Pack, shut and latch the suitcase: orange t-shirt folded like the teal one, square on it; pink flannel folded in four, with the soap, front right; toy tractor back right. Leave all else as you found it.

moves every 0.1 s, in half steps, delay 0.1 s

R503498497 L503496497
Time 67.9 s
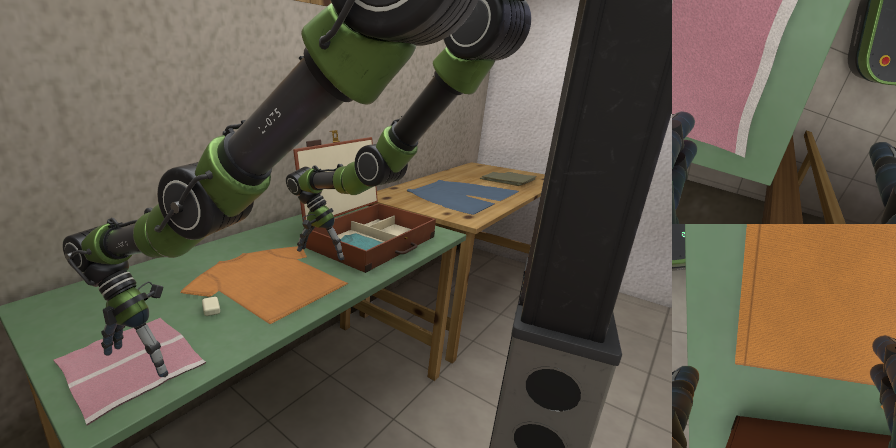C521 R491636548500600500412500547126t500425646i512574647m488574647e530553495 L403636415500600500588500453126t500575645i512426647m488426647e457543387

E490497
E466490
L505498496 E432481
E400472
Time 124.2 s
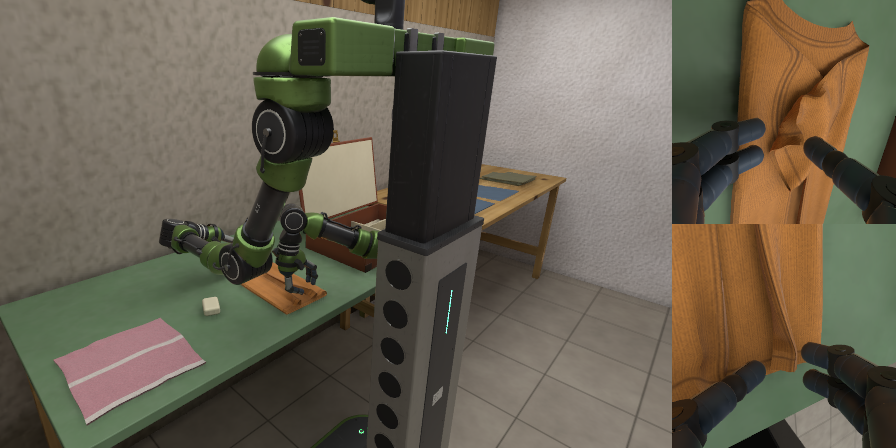C521 R479652523530590532561456566027t500477645i512522647m488522647e555621527 L410651562535586538558449563029t500524645i512477647m488477647e447610475

R478456529477500522500 L481464488477500522500
R474466530478500521500 L485470495478500521500
R472478532483500516500 L489480500483500516500
R471486533488500511500 L493486504488500511500
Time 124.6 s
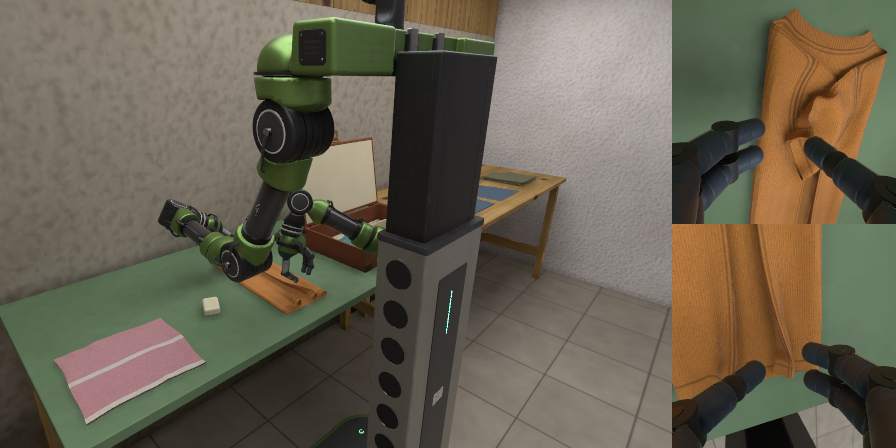C521 R474646528518596519566473571027t500477645i512522647m488522647e555621527 L407646560524594526564465569029t500524645i512477647m488477647e447609477

R469492534493502507500 L496492504491500508500
R468494536494502505500 L497492506493500507500
R466496540496502504500 L496494507493500507500
R466494543496500504500 L496494507493500507500
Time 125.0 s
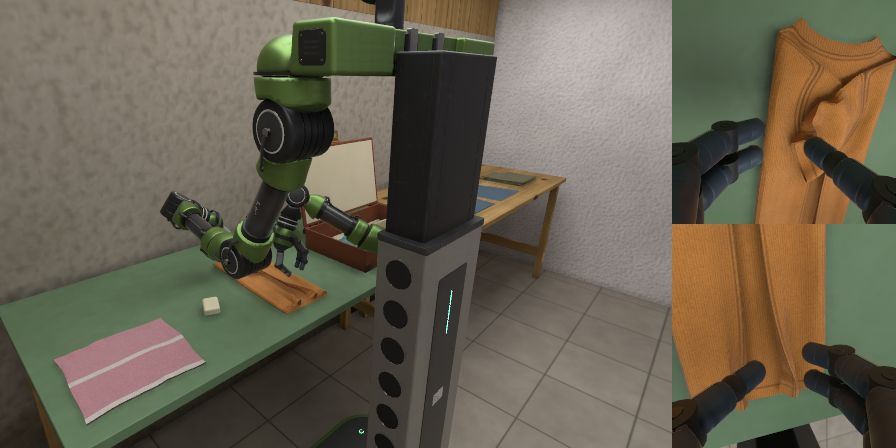C521 R468645534515598515567479571027t500477645i512522647m488522647e551621528 L406645561520596521565471570029t500524645i512477647m488477647e446608479

R466494548496500504500 L496494507493498507500
R464496550496500507500 L496494507493498507500
R463496554496502507500 L494494508493498507500
R461496555496502507500t500499500 L494496508493500507500
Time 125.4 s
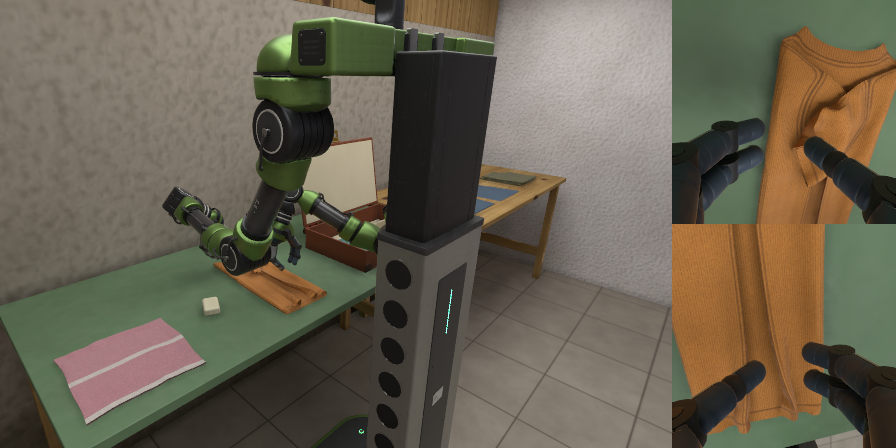C521 R462644543512599512568483571027t500477645i512522647m488522647e545620530 L405644563516597517565477572029t500524645i512477647m488477647e446607481

R460496560496500504500 L494496508493500507500
R457496562496500504500 L494496508493500507500
R455496567496500504500 L494496508494498505500
R455496569496502507500 L493496507494498505500
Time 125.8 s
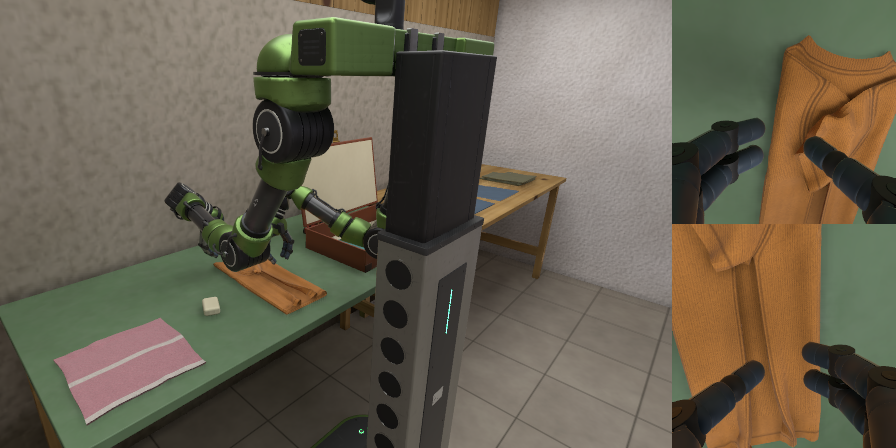C521 R454644554510599509569487572028t500477645i512522647m488522647e536618535 L403644564512598513566483573029t500524645i512477647m488477647e445605483

R455496572496502507500 L491496508493498507500
R454498576496500507500 L491494508494500508500
R451498579497500506500 L493496510494500508500
R449498580496500504500 L493498510493500507500
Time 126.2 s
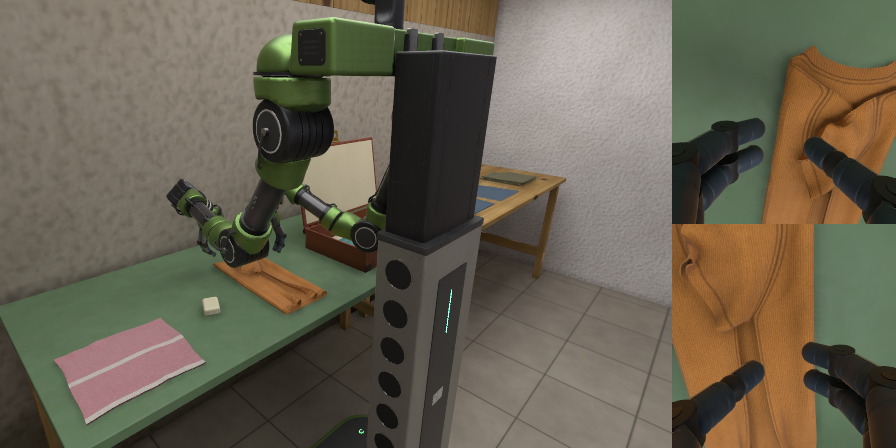C521 R446644567506600506569492572028t500476645i512522647m488522647e528615541 L401643566508599509566488574029t500524645i512477647m488477647e444604486

R448496585496502504500 L493498510493498507500
R446496589496502507500 L491496511493498507500
R445498590496502507500 L491496511493498507500
R443498592496500507500i500501500m500501500 L491496511493500507500
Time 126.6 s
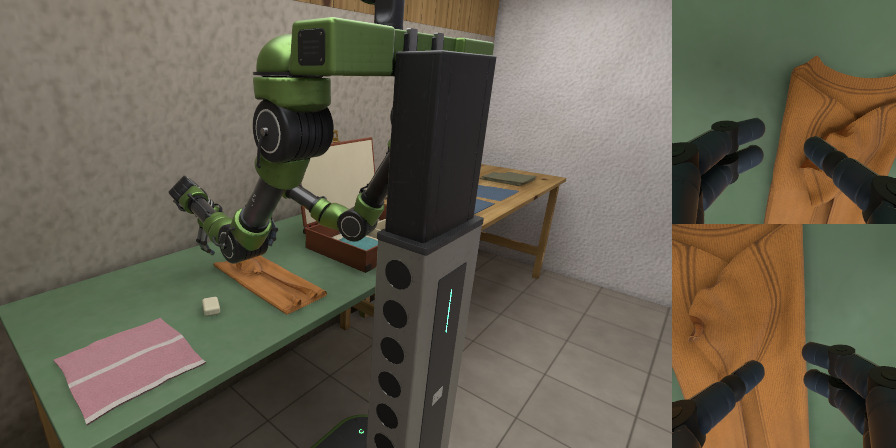C521 R436643582503600502570496571028t500476645i512522647m488522647e518609550 L399643568504600504566494575029t500524645i512477647m488477647e443602489

R446498589497500506500 L493498510494500505500
R452498581497500506500 L493498510494500505500
R464498561 L494498505
R476496542 L496498504497500503500
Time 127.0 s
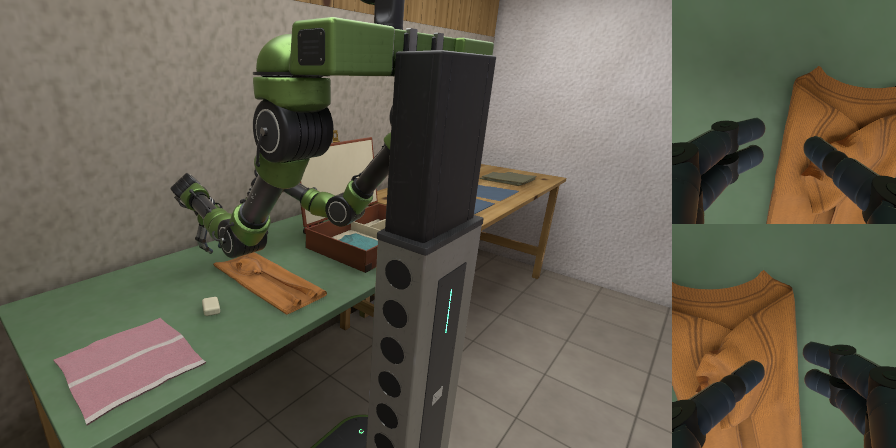C521 R427644597501600500570499571029t500476645i512523647m488523647e509601560 L398643569501600501566499575029t500524645i512477647m488477647e442600491

R487496521500500503500
hold
hold
hold
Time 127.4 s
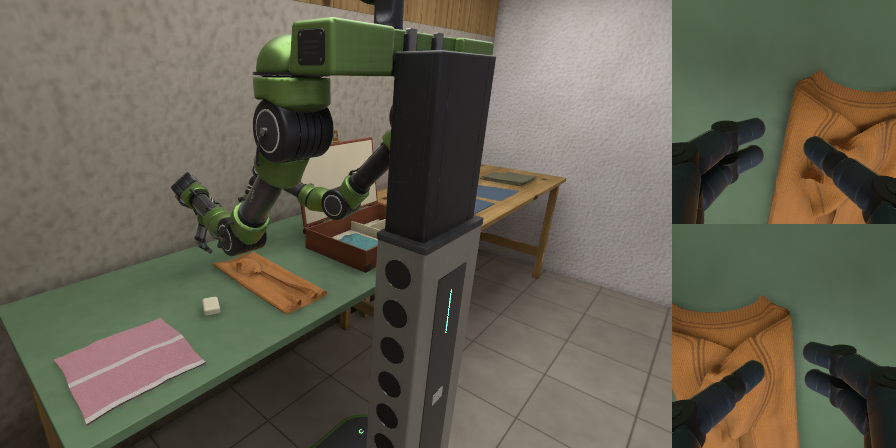C521 R425643600500600500570500571029t500476645i512523647m488523647e508599562 L397643570500600500566500575029t500524645i512477647m488477647e442600492

R501500499500504500500 L503498500501496501500
R500500500500508500500 L501498501500494500500
R500500500500514500500 L503500506500488500500
R499500501500520500500 L501500510500482500500
R497502503500526500500 L502502511501474501500
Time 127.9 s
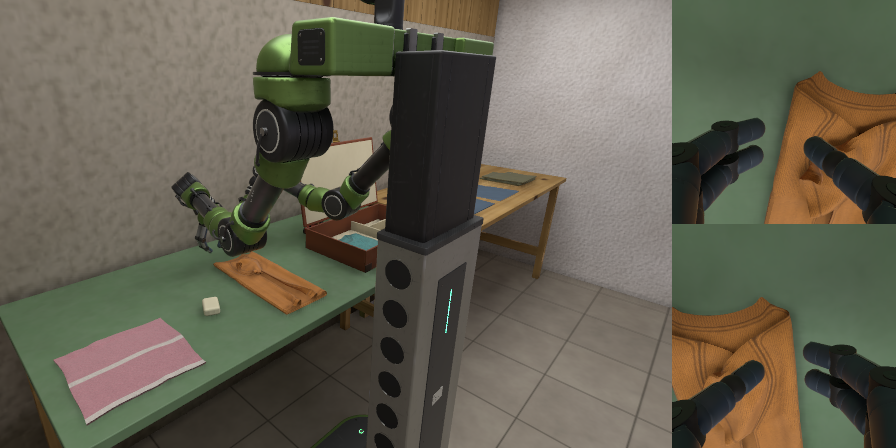C521 R425644600500600499574500567029t500476645i512523647m488523647e508599562 L397643570500600500562500578029t500524645i512477647m488477647e443600492

R494504503500530500500 L501504513500470500500
R494508503501532501500 L502508511500468500500
R494510500501534501500 L502510514500470500500
R496514501501534501500 L504514513501470501500
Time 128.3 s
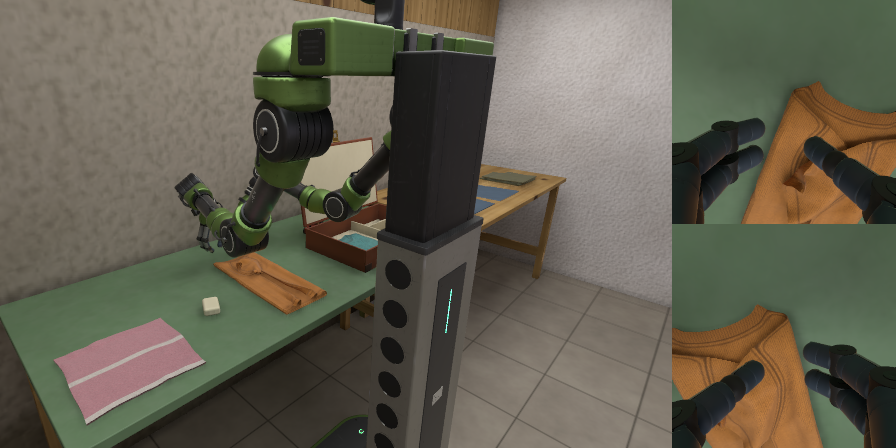C521 R424645601500600499585500553029t500476645i512523647m488523647e509601560 L397644573501600500548500588029t500524645i512477647m488477647e444601491

R496514498500534500500 L502514511501468501500
R496516501500534500500 L503518509501468501500
R496518498500534500500 L503518509500468500500
R496522498503534500500 L503520509500468500500
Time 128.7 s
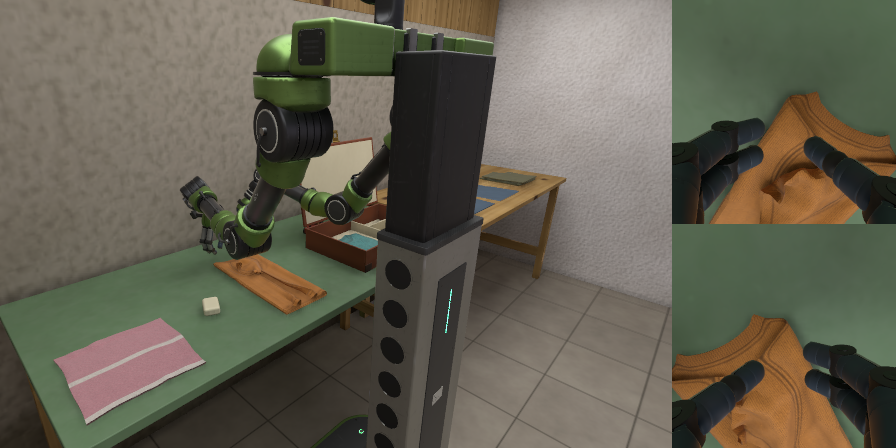C521 R423648601500600499594500534029t500476645i512523647m488523647e511603558 L397647575500600500530500595029t500524645i512477647m488477647e446602491

R497522497503534500500 L505522509500468500500
R497524497501534501500 L504524507501468501500
R497524497500534500500t500499500 L505526506501470501500t500501500
R499526496500532500500 L504526504501470501500
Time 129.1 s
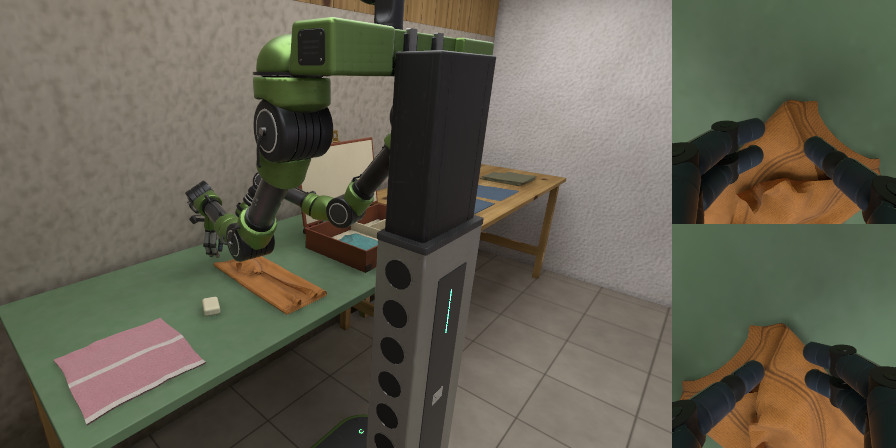C521 R422652601500600500599500514029t500476645i512523647m488523647e512604556 L398652577500600500511500599029t500524645i512477647m488477647e448604490

R499526496500530500500 L504526504500472500500
R500530497501524501500 L506530503500476500500
R500530497501518501500 L506532503500482500500
R500526497501512501500 L504526502501488501500
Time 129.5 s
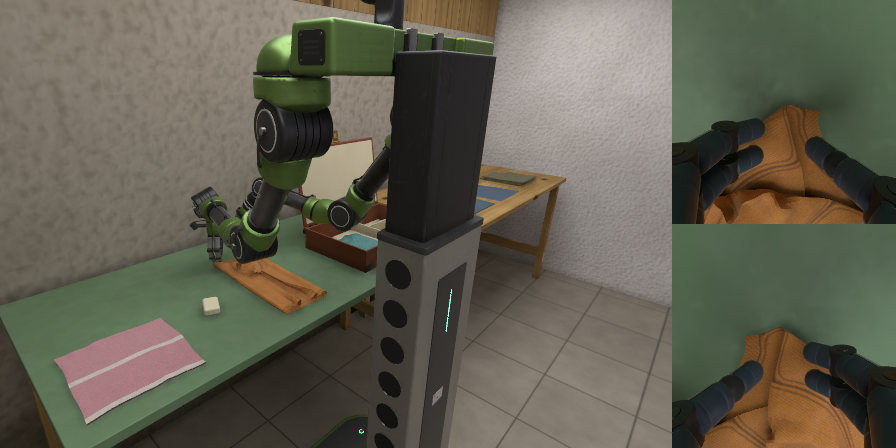C521 R421657600500600500600500497030t500476645i512523647m488523647e513605554 L398657578500600500495500600030t500525645i512477647m488477647e450604490

R500518497 L503518500
R500510497
L501502499
hold
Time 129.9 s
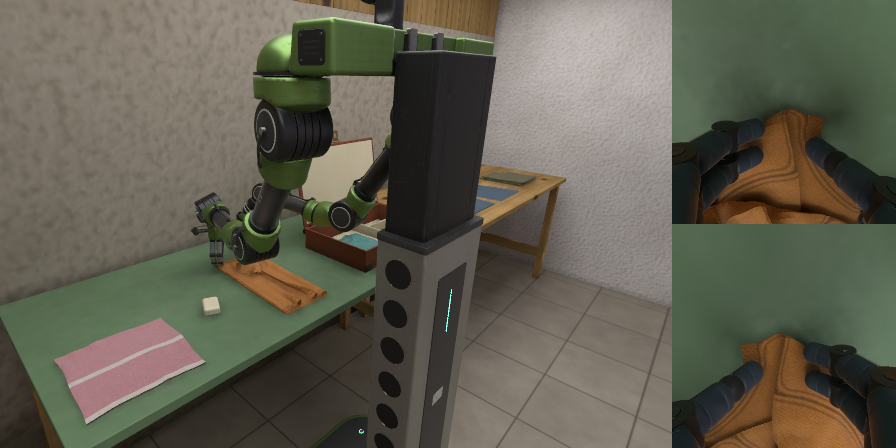C521 R421660600500600500600500493030t500476645i512523647m488523647e513606554 L399660578500600501491499600030t500525645i512477647m488477647e451605489

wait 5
R503498500
hold
hold
hold
hold
L501500499
R501500499
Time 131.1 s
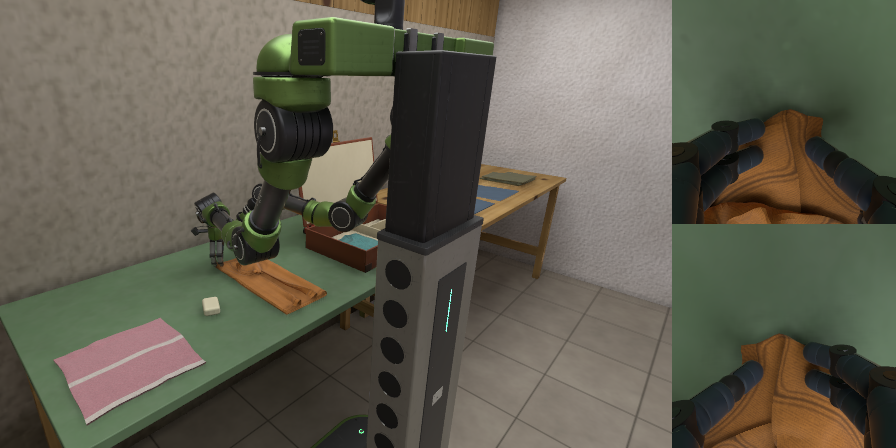C521 R421660600500600500600500493030t500476645i512523647m488523647e513606554 L398660578500600501491499600030t500525645i512477647m488477647e451605489

R501502499 L501502499
R501506499 L501502499
R501506499 L501504499
R501506499 L501504499
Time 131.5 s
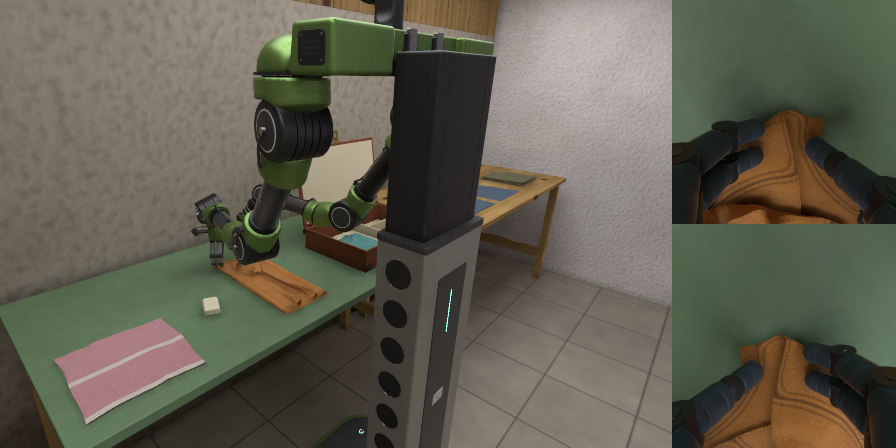C521 R421661600500600500600500493030t500476645i512523647m488523647e513606554 L398661578500600501491499600030t500525645i512477647m488477647e451605489

R501506499 L501504499
R501506499
R501508499 L501502499
R501508499 L501502499
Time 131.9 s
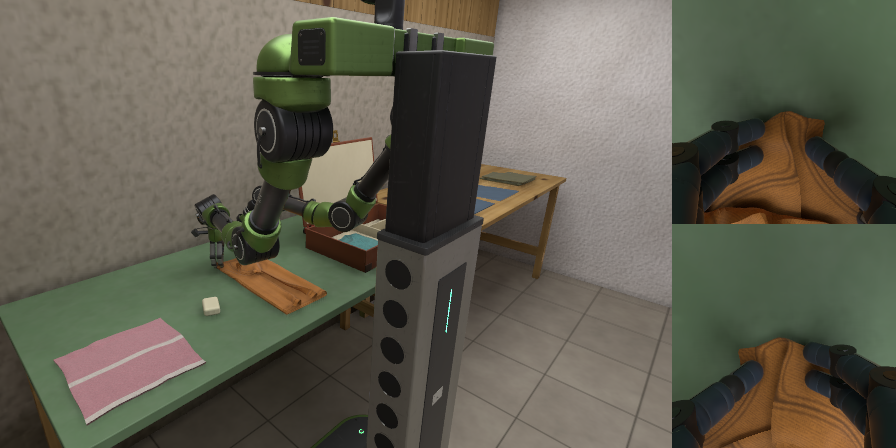C521 R421662600500600500600500493030t500476645i512523647m488523647e513606554 L399662578500600501491499600030t500525645i512477647m488477647e451605489

hold
L500504500i500499500m500499500
hold
Rm500501501
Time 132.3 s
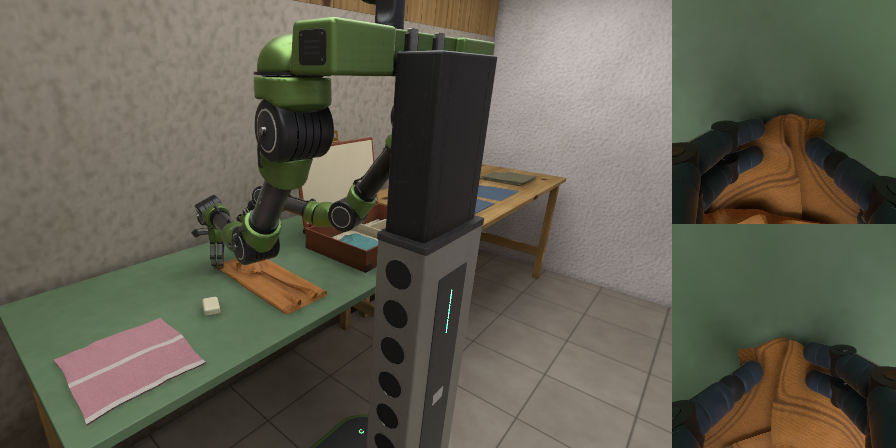C521 R421663600500600500600500493030t500476645i512523647m488523646e513605554 L399662578500600501491499600031t500525645i512477647m488477647e451605490

Ri500501500
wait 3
L501502499
L501504499
hold
hold
Lm500499501
Rt500503499i500497499m500499500 L501504499t500497499i500503499m500501500
R500504497t500510497i500492498m500493499 Lt500490497i500508498m500507498
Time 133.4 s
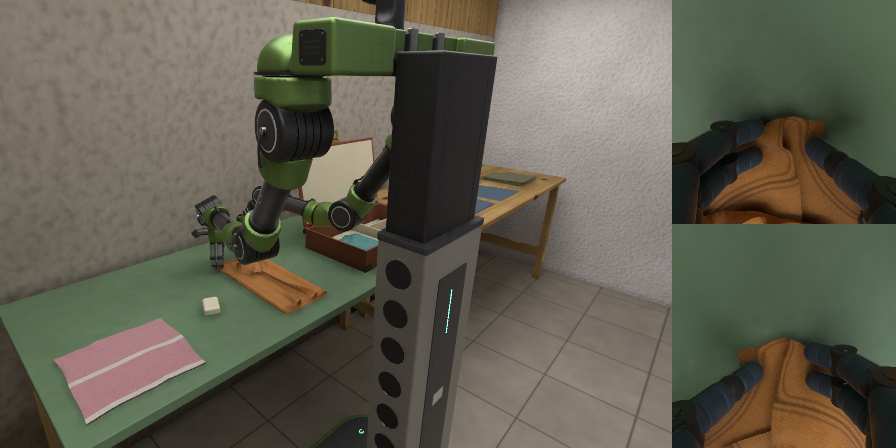C521 R421663600500600500600500493030t500476645i512523647m488523646e513605554 L399662578500600501491499600030t500524645i512477646m488477646e451605490

Rt500516495i500487496m500488497 Lt500484494i500512496m500512496
R500504497t500515494i500487496m500487496 L503504500t500485495i500512497m500512497
Rt500508497i500492498m500492498 Lt500492498i500507499
R503502497t500501501i500498501m500498501 L501502499t500500501i500502501m500502501
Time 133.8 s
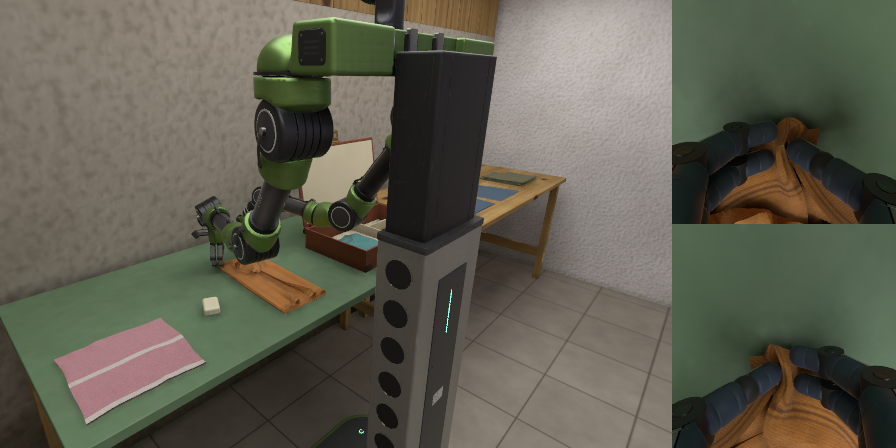C521 R421663600500600500600500493002t500492640i512510643m488512643e513606554 L399663578500600501491499600003t500509640i512489643m488488643e451605490

R503502497t500496503i500502502m500502502 Lt500503503i500499502m500499502
R501504499t500495503i500503502 L501502499t500504503i500498502
Rt500496502m500503502 L501504499t500503502i500498501m500497502
Rt500497502i500502501m500504502
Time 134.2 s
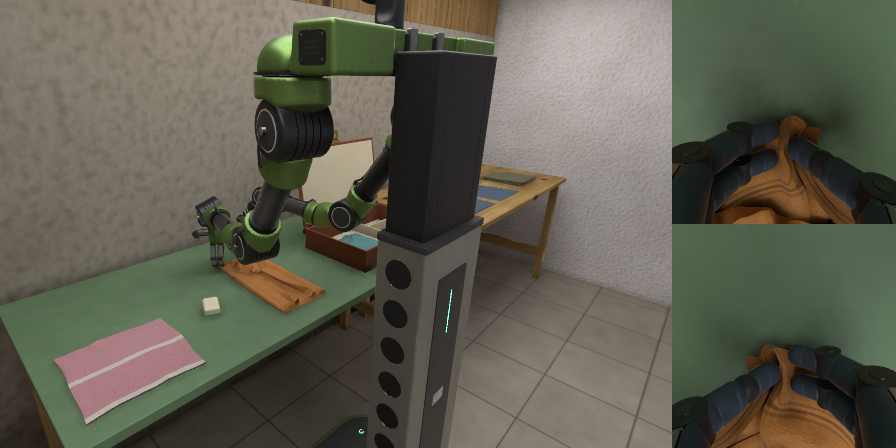C521 R421663600499600500600501493008t500487643i512512645m488512644e513606554 L399663578500600501491499600007t500512643i512488645m488489644e451605490

Rt500497502i500502501 Lt500502501m500497502
R501506499i500502501 Lt500503501i500498500
Rt500497501m500504502 L501506499i500498501m500496502
Rt500496501i500503500m500505502 Lt500504501i500497501m500495502
Rt500494502i500505501m500507503 Lt500506501i500495501m500493502
Rt500494502 L501504499m500492503
R503506497t500494501m500508503 Lt500506501m500491503
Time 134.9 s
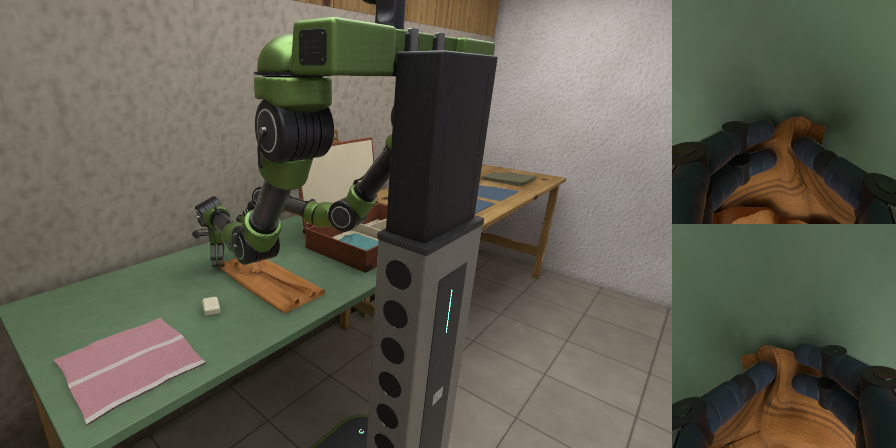C521 R421663600499600500600501493014t500484645i512518647m488513644e513605554 L399663578500600501491499600015t500517644i512482646m488487644e451605490

R503506497t500494501m500509503 L501506499i500498500m500491503
Rt500496502i500499500m500508504 Lt500500501i500502500m500496502
R502506496t500498501m500506503 L503506497t500494499i500506499m500501501
Rt500503499i500496499m500501501 L503506497t500489496i500510497m500505499
Rt500508497i500493497m500497499 Lt500487495i500510496m500507498
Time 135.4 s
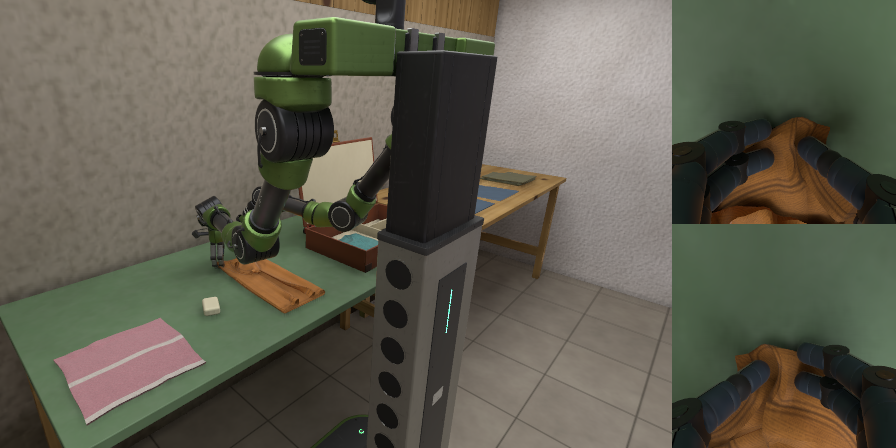C521 R421663600499600500600501493018t500481645i512518647m488515645e513605554 L399663578500600501491499600014t500516644i512484646m488487644e451605490

R503506497t500513495i500490496m500493498 Lt500489495i500509496m500508498
R502504496t500515494i500488496m500490497 L503504500t500494498i500505498m500505499
Rt500519491i500485494m500486495 Lt500494498i500506499m500506499
R500502497i500487495m500487496 L504504502
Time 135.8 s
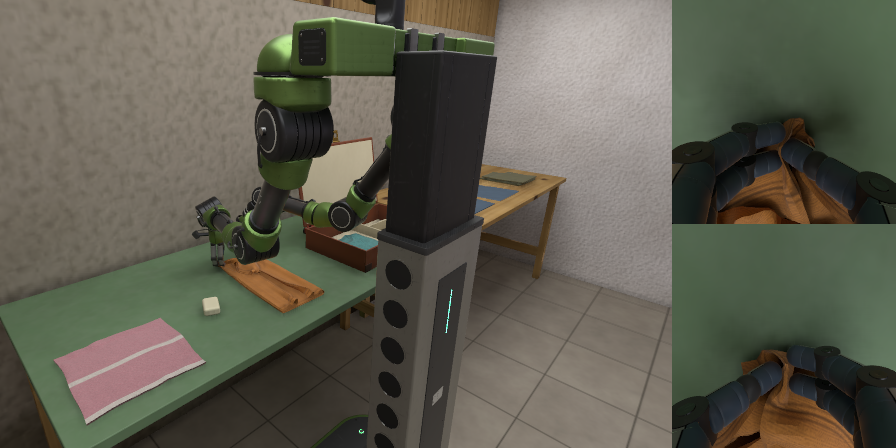C521 R421663600500600500600500493000t500492641i512509643m488508643e513606554 L399663578500600501491499600000t500507640i512493643m488493643e451605490

R499504499t500511495i500490496m500490497
Rt500508497i500493498m500492498 Lt500496499i500504499m500504500
Rt500506499i500495499m500494499 Lt500498501i500502500m500502501
Rt500503499i500497499m500496499 Lt500500501i500500501m500500501
